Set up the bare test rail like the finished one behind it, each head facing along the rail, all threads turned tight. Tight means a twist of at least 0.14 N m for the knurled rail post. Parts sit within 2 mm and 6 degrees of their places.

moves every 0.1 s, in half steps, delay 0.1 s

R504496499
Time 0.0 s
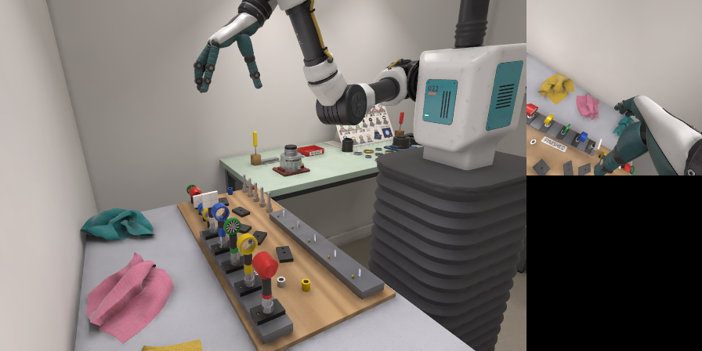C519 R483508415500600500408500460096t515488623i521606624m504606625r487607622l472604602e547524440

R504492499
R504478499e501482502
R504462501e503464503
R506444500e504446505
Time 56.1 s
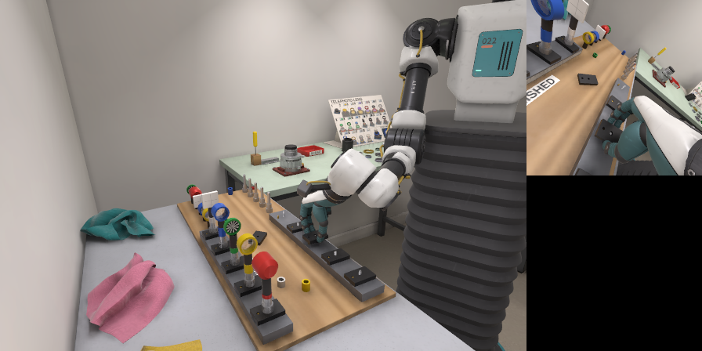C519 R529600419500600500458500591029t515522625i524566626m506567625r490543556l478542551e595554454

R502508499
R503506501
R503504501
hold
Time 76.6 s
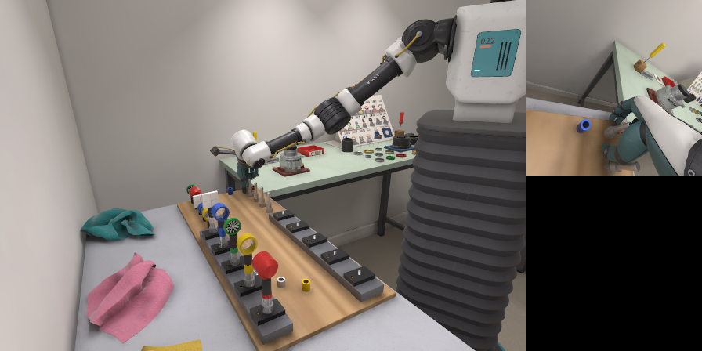C519 R478608520501600500499500600042t515517624i524575626m506575625r490540566l479539560e557541508

Ri500495500m500496500
Rt500504500i500495500m500496500
Ri500495500m500496500
Rt499504500i500494500m500496500
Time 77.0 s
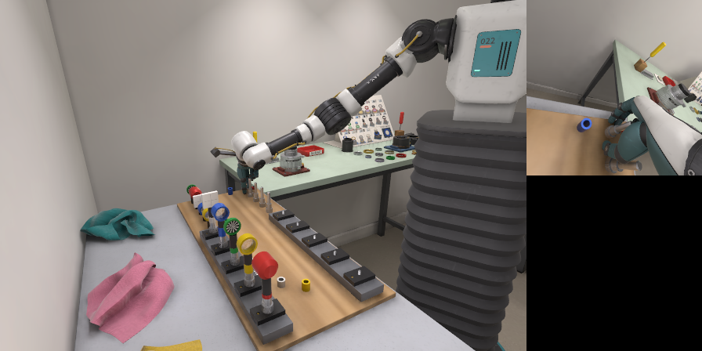C519 R478608520500600500498500600031t516522624i524568626m506569625r490540566l479539560e558541508

Rt499504500i500494500m500496500
Rt500504500i500494500m500495500
Rt500504500i500494500m500495500
Rt500504500i500494500m500495500
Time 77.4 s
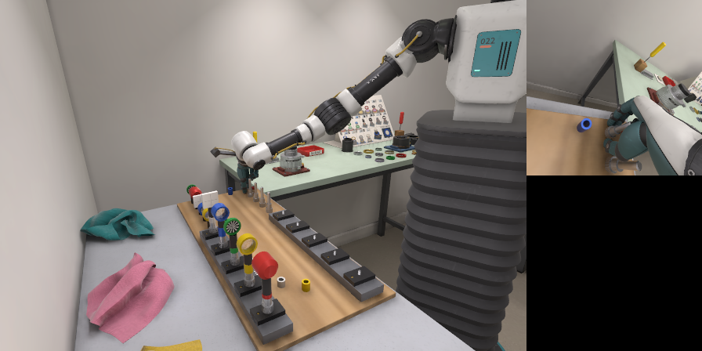C519 R478608520500600500499500600021t515526624i524561626m506564625r490540566l479539560e558541508

Rt500504500i500499499m500498500
R504496499t500501500i500497499
Rt500506498i499495498m500497498r500500499l500500499
Rt501511497i498492498m499494498r500500497l500500497
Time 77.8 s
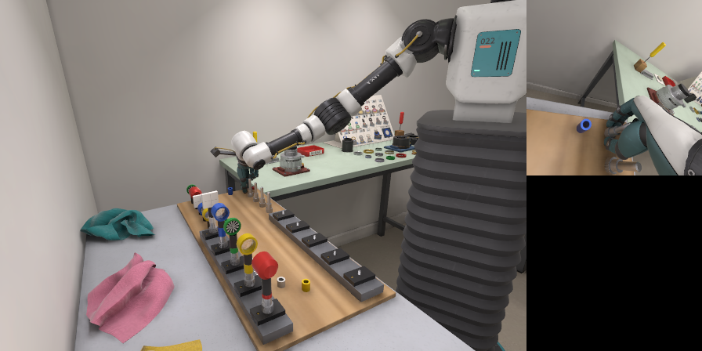C519 R478608520500600500499500600016t515529625i524559626m506561626r490540566l479539560e558541508

Rt501514496i498491497m499493497l501500497
Rr500500497
Rt501514496i498491497m500493497r500500497l501501498
R504490499l501500498
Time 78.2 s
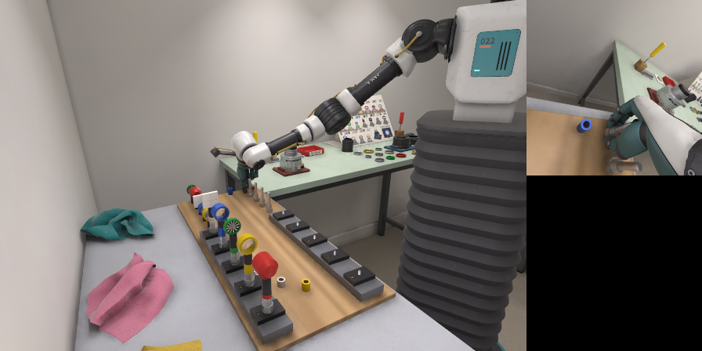C519 R478608520500600500499500600014t515530624i524558626m506560625r490540563l479539557e558541508

R504480499r500500497l500500498
R504460499r500500497l500500498
R504436501
R502422495500498500500r500501497l500501498
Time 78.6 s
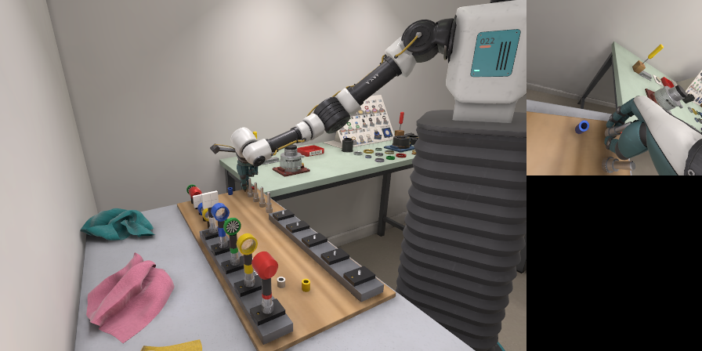C519 R478604519500600500498500600014t515530624i524558626m506560625r490540560l479540554e558540510

R502420487500492500500
R501436466500478500500
R498454441500462500500r500501499l500501499
R501476413500442500500
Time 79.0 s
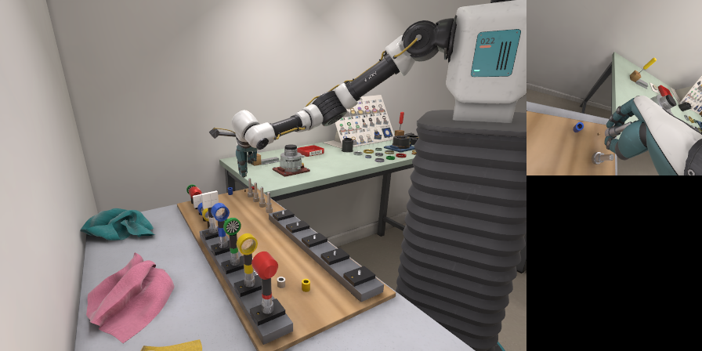C519 R478590515500600500489500599013t515530624i524558626m506560625r490541557l479541552e557536520

R506486385500420500500
R516492376500402500500r500501499l500501499
R526494376500392500500
R536498386498386501500
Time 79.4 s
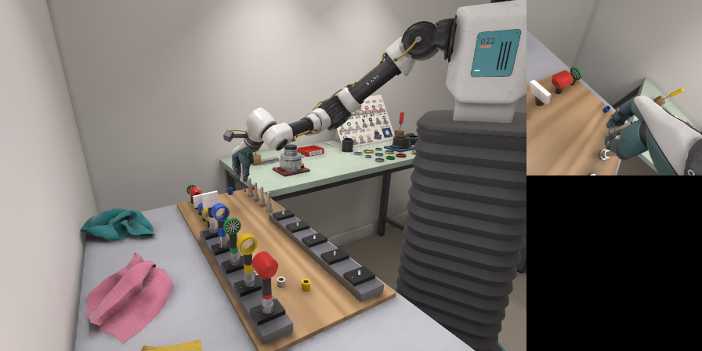C519 R479588493500600501437499577013t515530624i524558626m506560625r490542556l478542551e561540521

R546498390497382499500
R552498401499380498500
R558498407500380500500
R563498414498382501500
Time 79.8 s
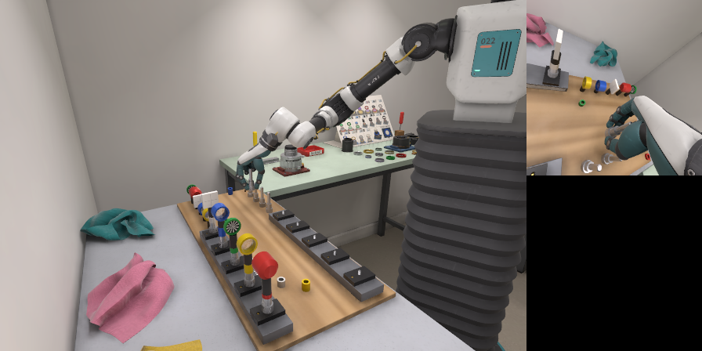C519 R488588472500600501400500507013t515530624i524558626m506560625r490542556l478542551e566540531

R566498417497380499500
R563496427497388499500
R556496438497400499500
R550498444497410499500
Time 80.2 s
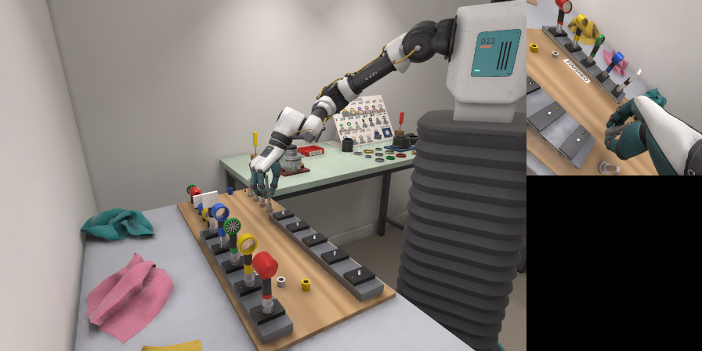C519 R501588457500600501425500434013t515530624i524558626m506560625r490542556l478542551e564530540

R545498448499416498500
R543498449499418498500
R544498451499418498500
R547498447500412500500
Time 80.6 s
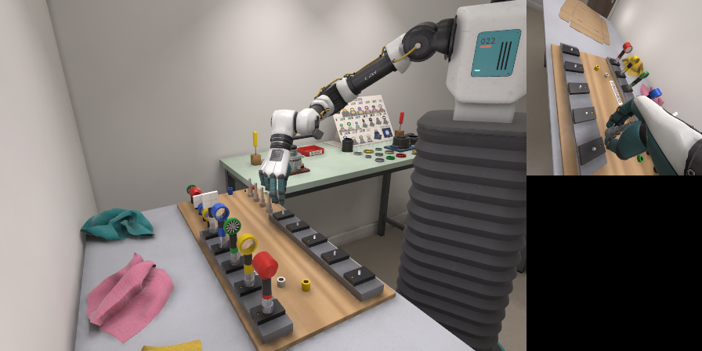C519 R510588447500600500473500404013t515530624i524558626m506560625r490542556l478542551e562531536

R551496440500404500500
R553496433500398500500
R552496426500390500500
R550502425500388500500
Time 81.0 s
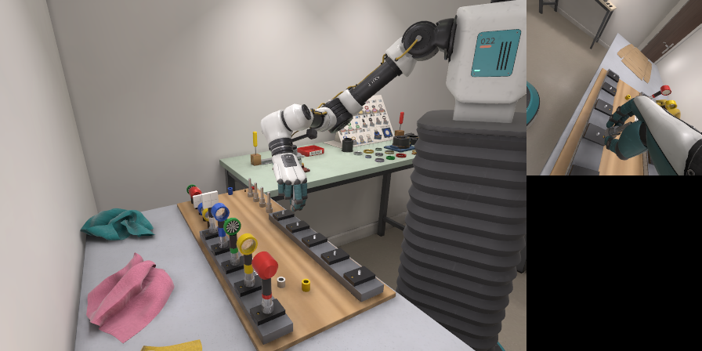C519 R518588437500600500529500404013t515530624i524558626m506560625r490542556l478542551e562542518

R543512430500398500500
R534520441502418499500
R525522457502440499500
R518518472502460499500
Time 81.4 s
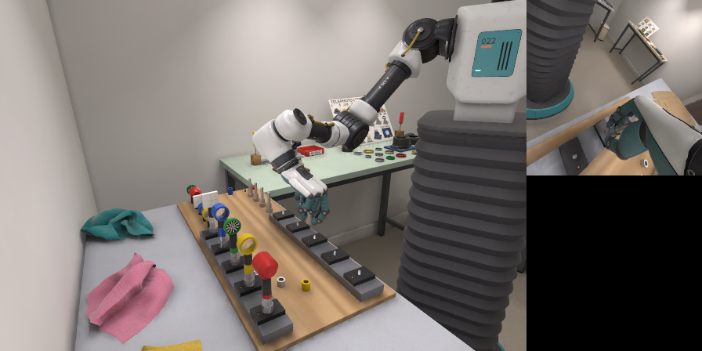C519 R527591421500600500587500450013t515530624i524558626m506560625r490542556l478542551e565548484

R511512488501478502500
R505504496501490502500
R503500501
hold
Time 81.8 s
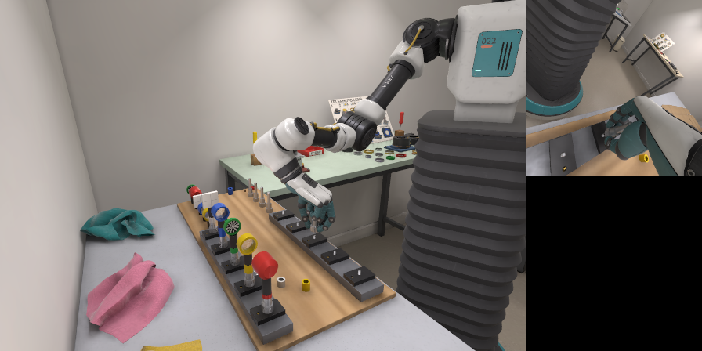C519 R529594419500600500593500463013t515530624i524558626m506560625r490542556l478542551e567547473

R504498499
hold
hold
hold
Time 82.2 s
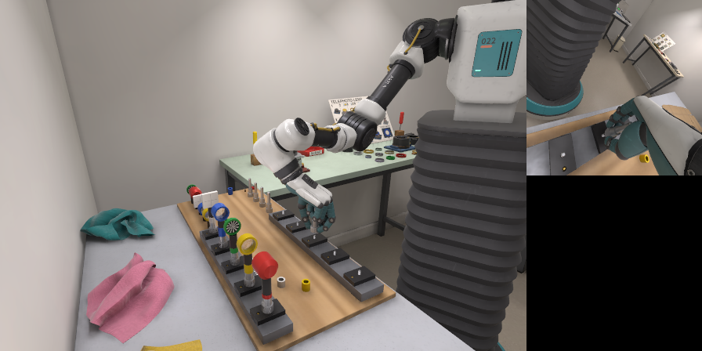C519 R529594419500600500593500463013t515530624i524558626m506560625r490542556l478542551e567547472

hold
hold
R501496504
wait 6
R504498501
R504502501
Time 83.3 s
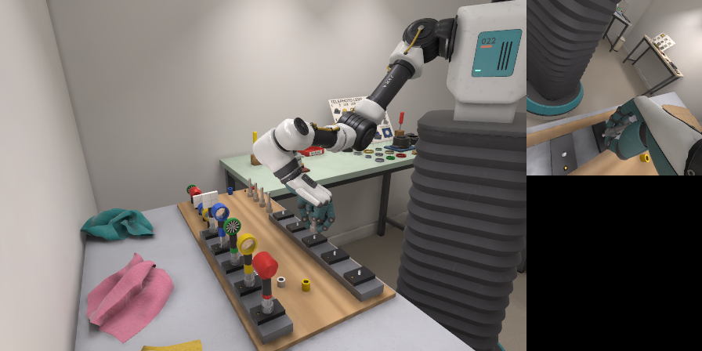C519 R529594419500600500593500463013t515530624i524558626m506560625r490542556l478542551e567547473

R504508501
R504510501
R505510502
R503506503
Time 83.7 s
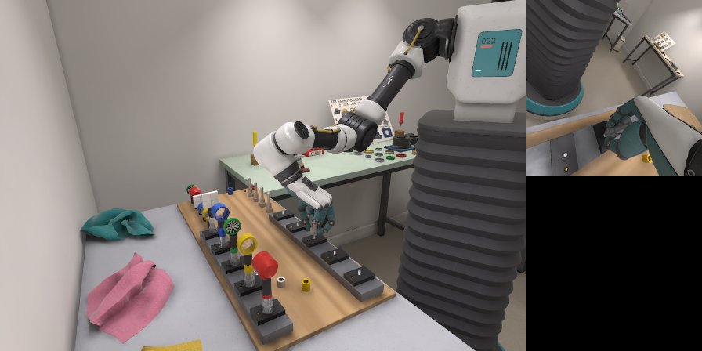C519 R529597419500600500593500463013t515530624i524558626m506560625r490542556l478542551e567547472

R503504501
R502502499
R504504499
R503504501
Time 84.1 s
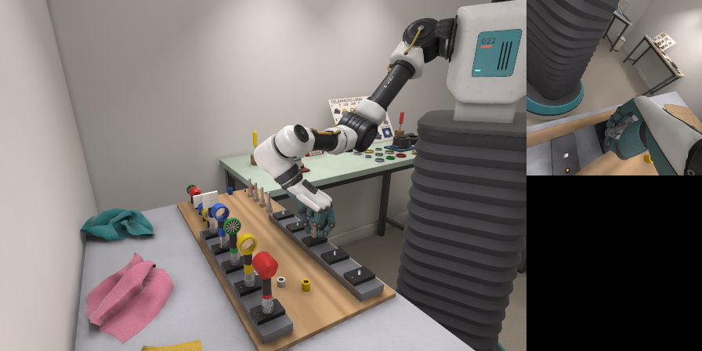C519 R529598419500600500593500463013t515530624i524558626m506560625r490542556l478542551e567547472

R503504501
R503502501
hold
hold
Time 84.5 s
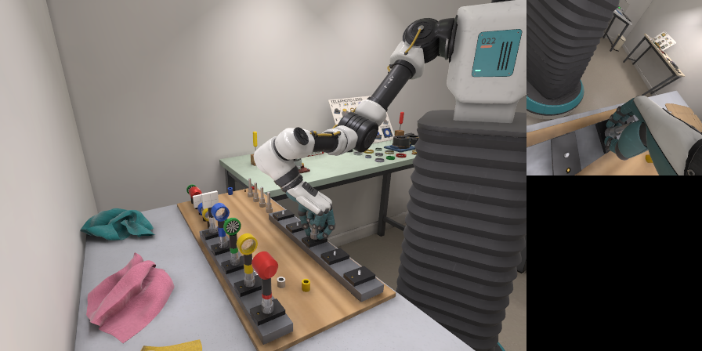C519 R529599419500600500593500463013t515530624i524557626m506560625r490542556l478542551e568547472

R503498501500514500500
R503498501500534500500
R503498501500568500500
R502498499501596502500
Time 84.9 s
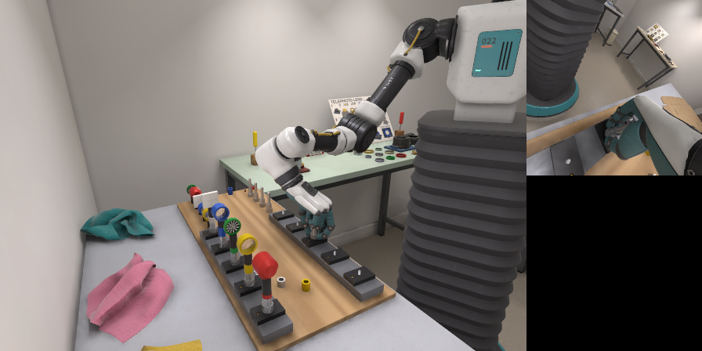C519 R529599419500600500587500450013t514530624i524557626m506560625r490542556l478542551e568549475

R502498499498612501500
R502498499498614501500
R502498499498616501500
R502498499500618500500
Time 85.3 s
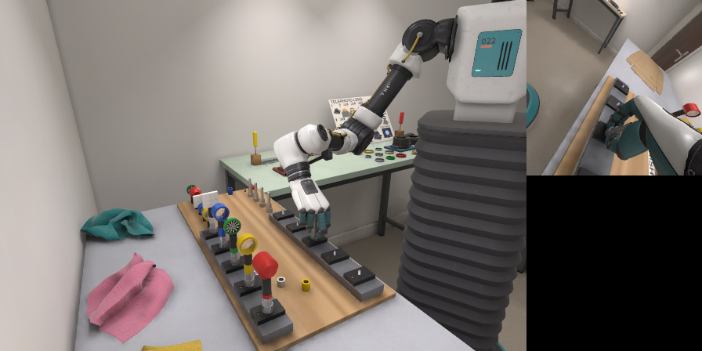C519 R529600419500600500539500408013t514530624i524557626m506560625r490542556l478542551e573556495

R502498499500614500500
R500498500501614502500
R500498500501616502500
R500498500501618502500
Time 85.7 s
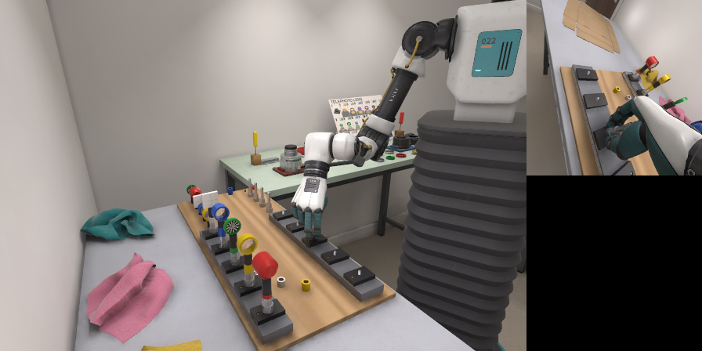C519 R529600418501600500462501407013t514530624i524557626m506560625r490542556l478542551e588564500

R500500500501616502500
R501498502503612501500t504514496r499501500
R503498501503588501500
R503498501503560501500
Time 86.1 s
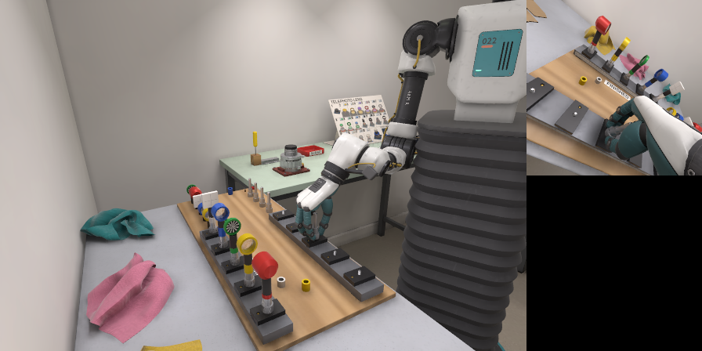C519 R529599418501600499405501469013t515530624i524558626m506560625r490543556l478542551e605568485

R503498501501544502500
R503498501501538502500
R503498501502538499500
R503498501502542499500
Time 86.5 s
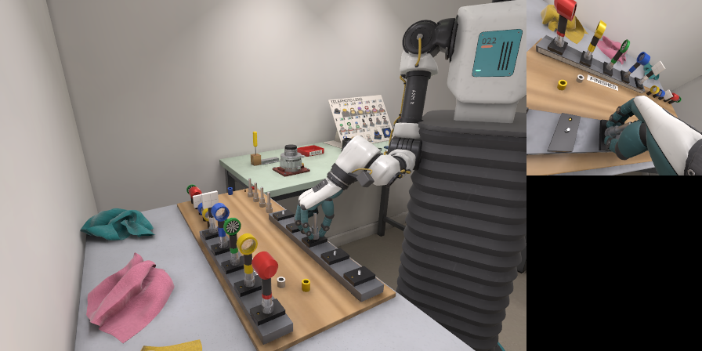C519 R528600419500600499400500500013t515530624i524558626m506560625r490543556l478542551e608567477

R503498501502566499500
R503498501500594500500
R503500501500610500500
R503498501500610500500
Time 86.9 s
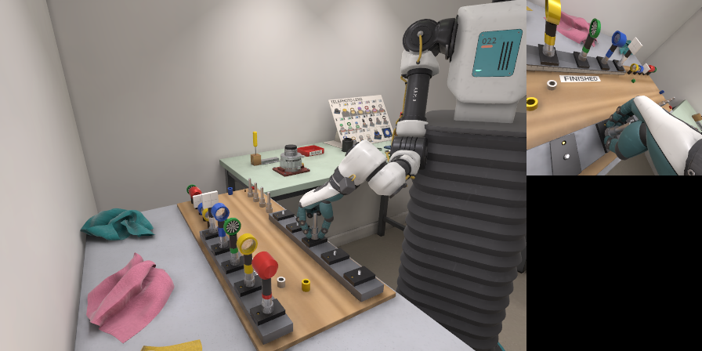C519 R528600419500600499413500549013t516530624i524558626m506560625r490543556l478542551e606563467

R503498501500594500500
R503498503500572500500t501514496i499492497
R503498503500540500500
hold
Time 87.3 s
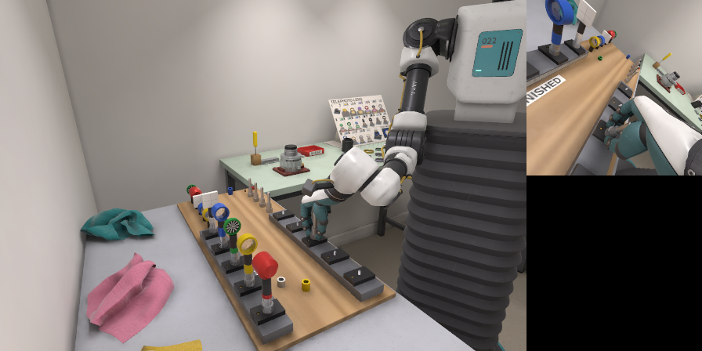C519 R528600419499600500455500589013t515530624i524557626m506560625r490543556l478542551e597556455

hold
hold
R504496501500482500500t501507498i499496499m500497499
R506492500500460500500t499500500i500499500m500499500
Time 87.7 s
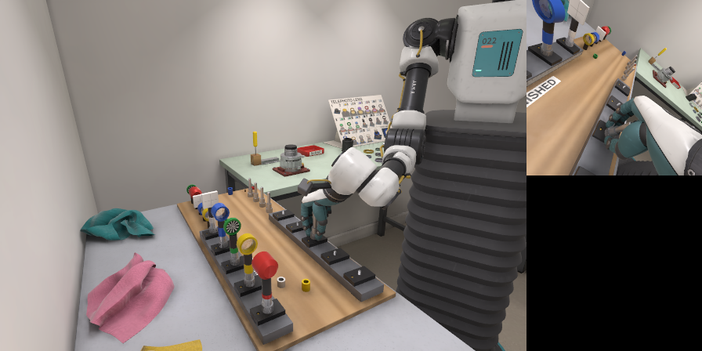C519 R528600419500600500458500591013t515530624i525557626m506560625r490543556l478542551e595554454

R506494498500428500500t500498500i500502500m500502500
R504494499500402500500t499496500i500504500m500504500
R504494499500386500500t499495500i500510500m500507500r500499502l500499501
R502494499498384501500t499497500i500509499m500507500r500500504l501498505
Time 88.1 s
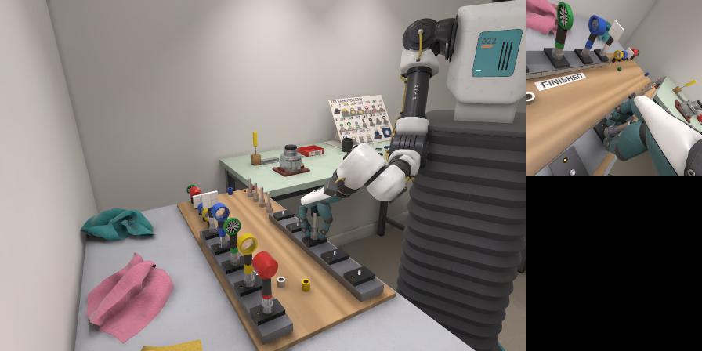C519 R529599419501600500418500557020t516527624i525562626m506563625r490543556l478542551e602560461

R500496500499384503500t499500500i499506499m500504500r500499504l500499503
R500496500499386503500t500501500i499501499m500501500l501498505
R500496500499386503500i499499500r501497504l500500503
R500494500498384501500t500501500r500498504
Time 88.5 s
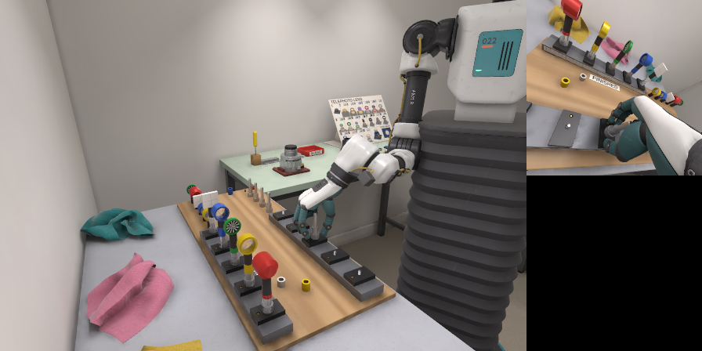C519 R529599419501600500402501482027t515526624i524569625m506568625r490542561l478540556e607567478

R502494499498386501500r500499504l500500502
R502494499498384501500i500499500r500500502
R501496497498386501500r500500502
R501496497500386500500l501500501
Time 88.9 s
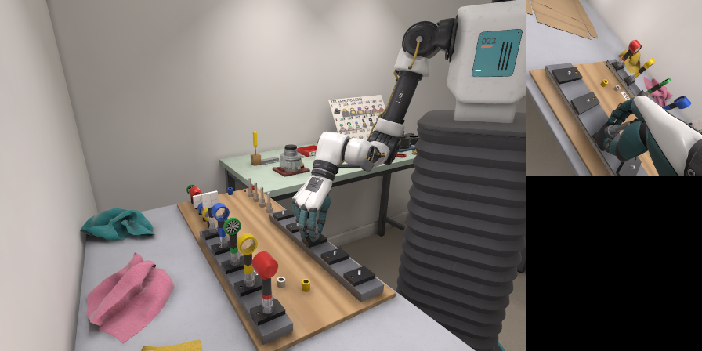C519 R529599419500600501435501424026t515526624i524568625m506568625r490540565l478540558e596566495

R501496497499386498500
R502494499499384498500
R502494499497384499500l500499501
R502494499497384499500
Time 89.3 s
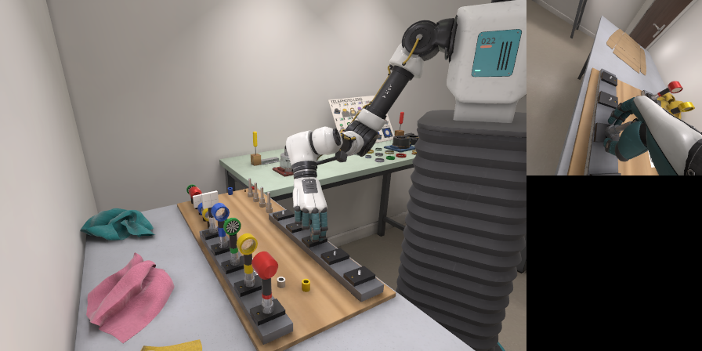C519 R529600419500600501508501400026t515526624i524567625m506568625r490540566l479540559e578559500

R501494497499386498500
R501492497499388498500
R504492499499404498500
R504492501502426499500
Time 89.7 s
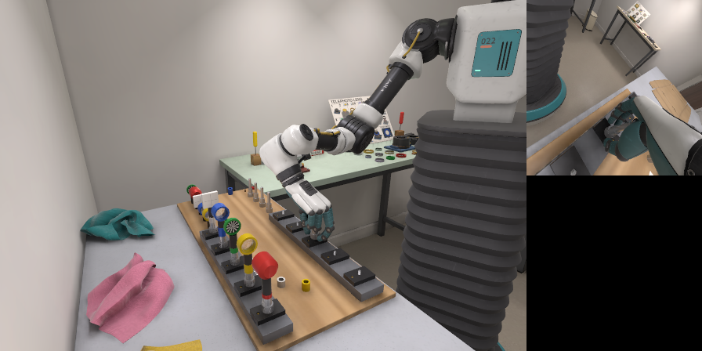C519 R529599419500600499581500441026t515526624i524567625m506568625r490540566l478539560e569551483

R504494501502460499500
hold
R501496504500498500500
hold
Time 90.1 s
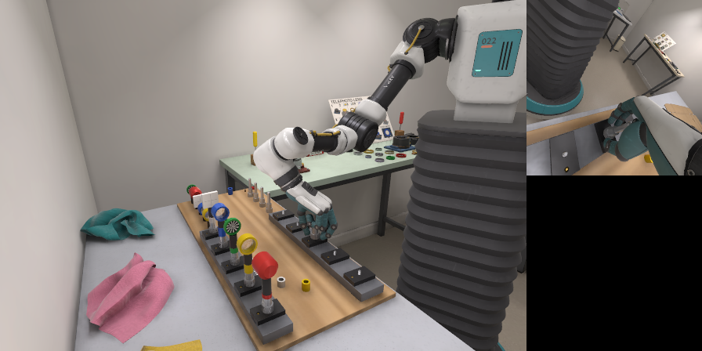C519 R529599419500600500593500463026t515526624i524567625m506568625r490540566l478539560e567547472

hold
R502498499500502500500t500504500i500495500m500495500
R502498499500504500500
R503496501501506502500t500504500i500495500m500495500
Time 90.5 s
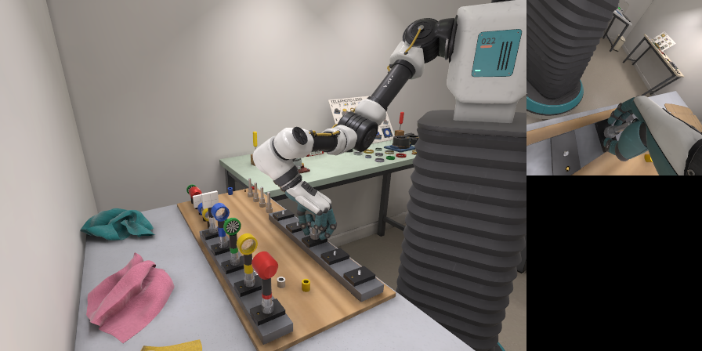C519 R529599419500600500593500463024t515527624i524566625m506567625r490540566l478539560e567547472

R503496501501506502500t500504500i500495500m500495500
R504496501500506500500t500499500i500495500m500495500
R503496501500510500500t500501500i500499500m500499500
R503496501500522500500t501507498i499498499m500498498r500500499l501500499
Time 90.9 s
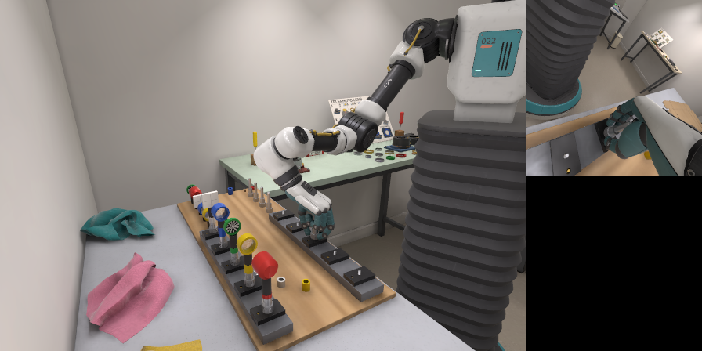C519 R529599419500600500592500460016t515529625i524561626m506561626r490540566l478539560e567548473

R503498501500538500500t502513496i499496498m500496497r500500497l501500497
R503498501500570500500t502515496i499494498m500494497
R503498501500600500500i499494498r500500497l501500497
R503496501500614500500i498493498m499494498r500500497l501501497
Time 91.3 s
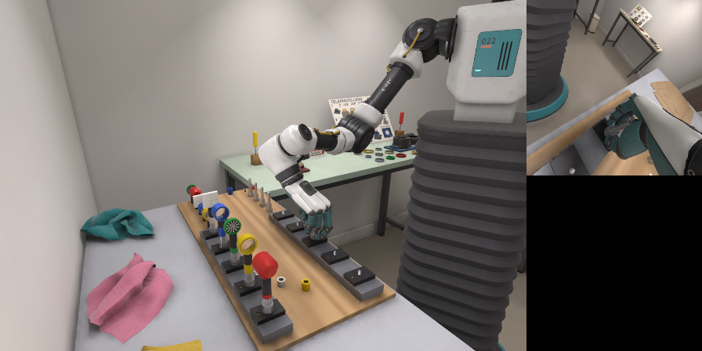C519 R529599419500600501571500430014t515531624i524561625m507561625r490540563l479539557e568551482

R503496501498616501500
R504498499499614503500r500500497l500500498
R504498499499616503500r500500497l500500498
R501498497500616500500
